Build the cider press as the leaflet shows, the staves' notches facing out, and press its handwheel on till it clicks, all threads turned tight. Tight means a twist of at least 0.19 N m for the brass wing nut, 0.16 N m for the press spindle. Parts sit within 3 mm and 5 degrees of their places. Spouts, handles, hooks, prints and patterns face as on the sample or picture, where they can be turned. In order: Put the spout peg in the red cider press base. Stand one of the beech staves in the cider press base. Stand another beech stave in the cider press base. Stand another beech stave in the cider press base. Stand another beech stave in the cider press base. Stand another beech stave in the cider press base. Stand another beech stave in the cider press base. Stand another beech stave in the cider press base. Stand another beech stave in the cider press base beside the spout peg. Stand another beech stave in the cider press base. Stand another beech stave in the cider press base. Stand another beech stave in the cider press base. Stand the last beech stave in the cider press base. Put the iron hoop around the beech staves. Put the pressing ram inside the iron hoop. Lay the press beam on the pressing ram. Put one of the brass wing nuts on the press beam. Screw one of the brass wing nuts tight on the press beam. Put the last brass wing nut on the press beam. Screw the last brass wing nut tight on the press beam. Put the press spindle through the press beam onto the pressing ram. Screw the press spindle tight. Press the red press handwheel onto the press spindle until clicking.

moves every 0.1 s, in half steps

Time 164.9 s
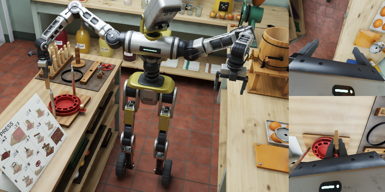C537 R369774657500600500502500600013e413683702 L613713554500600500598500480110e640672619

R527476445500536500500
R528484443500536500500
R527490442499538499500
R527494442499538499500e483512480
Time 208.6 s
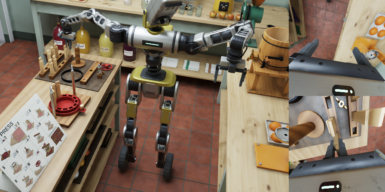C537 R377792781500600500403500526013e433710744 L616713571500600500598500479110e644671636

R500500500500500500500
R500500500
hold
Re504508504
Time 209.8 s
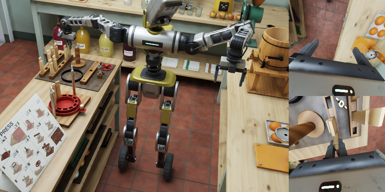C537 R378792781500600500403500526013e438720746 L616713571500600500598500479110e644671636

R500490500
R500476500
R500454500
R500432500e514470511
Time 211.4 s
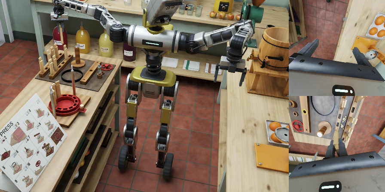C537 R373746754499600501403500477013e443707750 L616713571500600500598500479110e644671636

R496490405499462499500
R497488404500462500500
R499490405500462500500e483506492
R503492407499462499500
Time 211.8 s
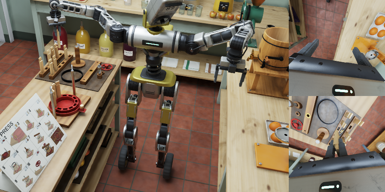C537 R372744734499600501413500450013e441708749 L616714571500600500598500479110e644671636

R504492408497462500500
R507492408499462499500
R510494408500462500500
R511496409500462500500e477486486
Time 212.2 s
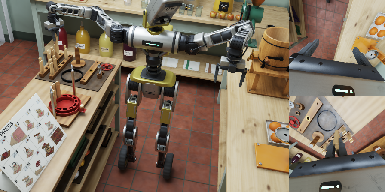C537 R374742714499600501431500428013e436707746 L616713571500600500598500479110e644672636

R514496409499462499500e479464484
R516496408499462499500e476464482
R518496408500462500500e475478480
R521498408499462501500e466496475
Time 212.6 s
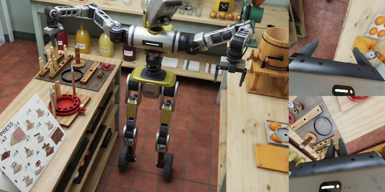C537 R377741697500600501451500413013e431701742 L616713571500600500598500479110e644671636

R523500410497462500500e466494472
R525500410499462499500e467476467
R530502408500462500500
R533502405500462500500
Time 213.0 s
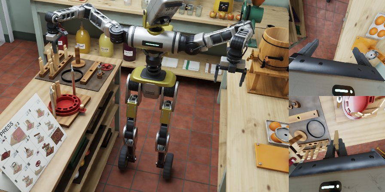C537 R383741674499600500481500402013e424698735 L616713571500600500598500479110e644672636

R537504407500462500500
R540508407500462500500
R541512414499464499500
R540518424499468499500
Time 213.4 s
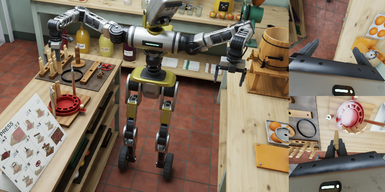C537 R392744655500600500509500400013e414699724 L616713571500600500598500479110e644672636

R530530448500474500500
R514546475500478500500
R504568493499486501500e500506503
R500590500
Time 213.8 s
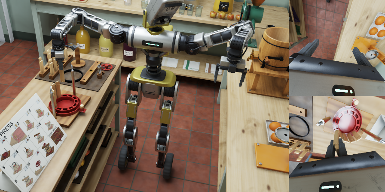C537 R395756650499600500522500402013e411700720 L616713571500600500598500479110e644672636

R500598500
R500598500
R500576500
R499550501
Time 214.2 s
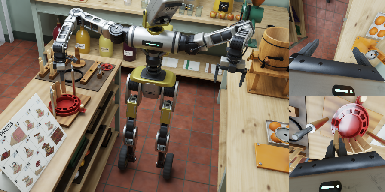C537 R395774650499600500522500402013e410700718 L616713571500600500598500479110e644672636

R499524501
hold
hold
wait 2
R503510500
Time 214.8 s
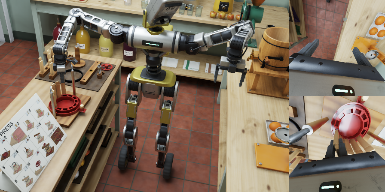C537 R395776650499600500522500402013e410700718 L616713571500600500598500479110e644672636

R506520500
R504532499
R501538499
R500536500
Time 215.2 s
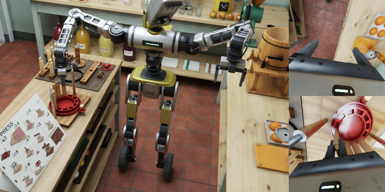C537 R395782650499600500522500402013e409701716 L616713571500600500598500479110e644672636

R500530500
R500518500500500497500
hold
hold
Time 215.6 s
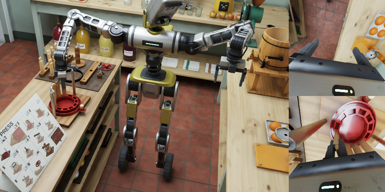C537 R395786650500600500522500402013e408701714 L616713571500600500598500479110e644672636

hold
R501502501500500500515
hold
hold
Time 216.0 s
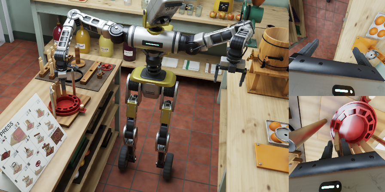C537 R395787650499600500522500402028e408701714 L616713571500600500598500479110e644672636

R500498500
R500490500e503506508
R500478500
R500456500
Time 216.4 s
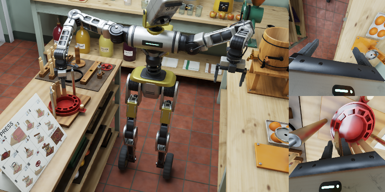C537 R396783650500600500522500402028e408702715 L616713571500600500598500479110e644671636

R500432500
R500422500
R500432500500502500500
R497446503500508503500
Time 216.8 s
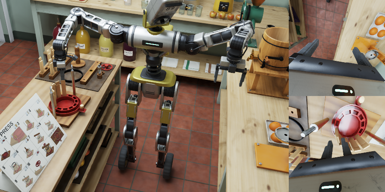C537 R395768650499600499521500402028e411700719 L616713571500600500598500479110e644671636

R493456510500516503500
R484466527500524506500e516500524
R475478548499530507500
R469486562500534508500
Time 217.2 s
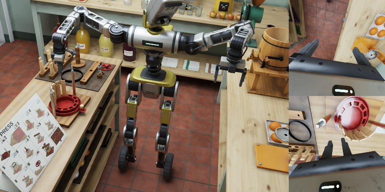C537 R391762657495600499502500400028e414699725 L616713571500600500598500479110e644672636

R465490566500536508500
R465494566501538510500
R466498565501538510500
R467500564503536508500
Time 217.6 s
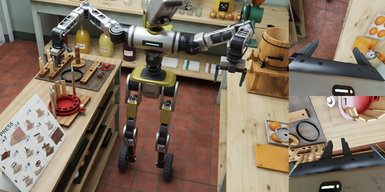C537 R384761672488599503474500403028e422696733 L616713571500600500598500479110e644672636

R467500564503536508500e524494521
R467500564503536508500e523498520
R467502564504538510500e520496517
R469502562506538508500
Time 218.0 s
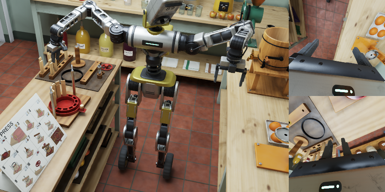C537 R377761685483598510448500414028e427694738 L616713571500600500598500479110e644671636

R469502562506536508500
R470504561507536507500
R472504562507536507500
R472504562506536506500
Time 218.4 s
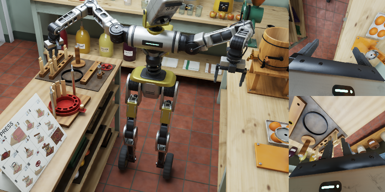C537 R372762697482597518430500429028e429692739 L616713571500600500598500479110e644671636

R472506562506536506500e501502501
R472506562508538506500e499502499
R470506561508536506500e496500496
R472508562508536506500e490502493
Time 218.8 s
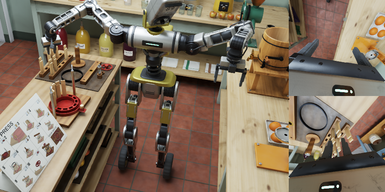C537 R365763712485595529411500454028e429692739 L616713571500600500598500479110e644672636

R473508564510536504500e489502492
R473508564508536503500e484502487
R472510562508536503500e483506486
R472512562508538503500e477512483
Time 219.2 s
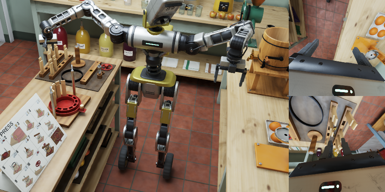C537 R359765724491593537403500477028e426693736 L616713571500600500598500479110e644672636

R473514564510536501500e475516480
R473516566510536501500
R472518565510536501500
R473522561508536500500
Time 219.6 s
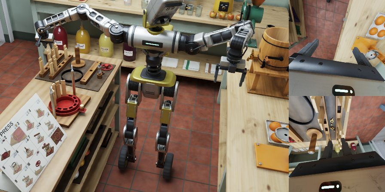C537 R353769740504589545400500508028e419697731 L616713571500600500598500479110e644671636

R476528558508534500500
R482528547508526500500
R490524527506518500500
R496516510503510500500
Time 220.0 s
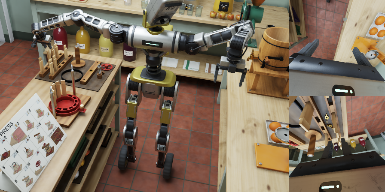C537 R350775748513587547403500526028e412704722 L616713571500600500598500479110e644671636

hold
hold
R499500501
hold
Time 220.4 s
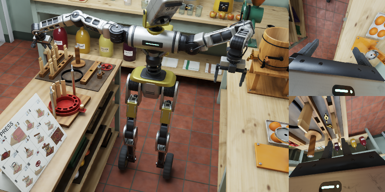C537 R349775749513587548403500526028e411705721 L616713571500600500598500479110e644671636

hold
R500508497501500499500
R500520497
R497538497
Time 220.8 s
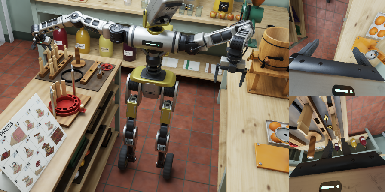C537 R349778748513587548403500526028e411706720 L616713571500600500598500479110e644671636

R500554500
R500560500
R500556500
R499542499e496536487
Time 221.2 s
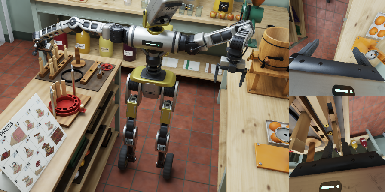C537 R349789748513587548404500526028e408713716 L616713571500600500598500479110e644671636

R499528499e499530493
hold
hold
R500500500
R500500500500500500472
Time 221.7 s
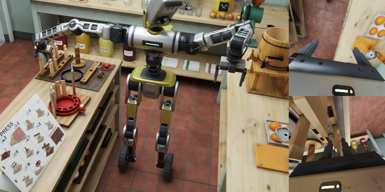C537 R349792748513587548403500526028e408717715 L616713571500600500598500479110e644672636

hold
hold
hold
R500492500
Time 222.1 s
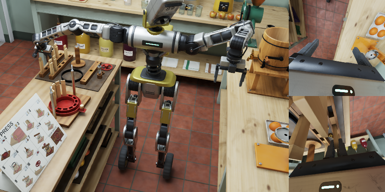C537 R349792748513587548403500526013e408717715 L616713571500600500598500479110e644672636

R500480500
R501460501500498500500
R501436499500494500500
R500416492500486500500
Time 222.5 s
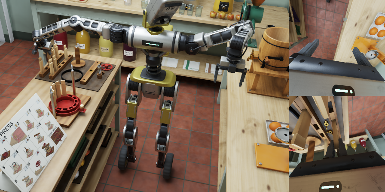C537 R349784748512587548403500524013e410710719 L616713571500600500598500479110e644672636

R499402476500476500500e531438545
R499398459500468500500e534440542
R503402443500466500500e533442533
R509414429501466499500e528452523
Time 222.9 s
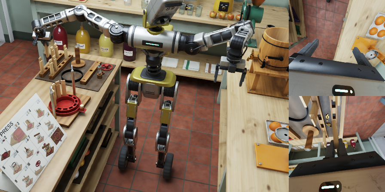C537 R349763740501587550400500503013e417697727 L616713571500600500598500479110e644671636

R514428418500466500500e523464517
R520438409500466500500e518472513
R525448404500464500500
R531456401500464500500
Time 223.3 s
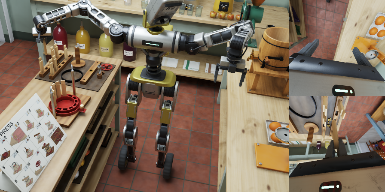C537 R353749721488586549403499477013e421689730 L616713571500600500598500479110e644671636

R535464400499464499500
R541472400500464497500e500494497
R545478401500464497500e496500496
R550482400499462499500e493502493
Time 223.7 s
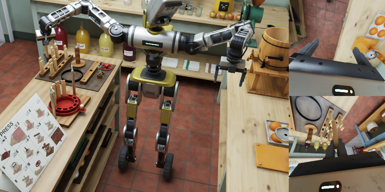C537 R362742699475586544413500451013e422687730 L616713571500600500598500479110e644671636

R554486401499462499500e489504489
R559492404500464500500
R562496407500464500500e483494475
R567500408499464499500e483488472
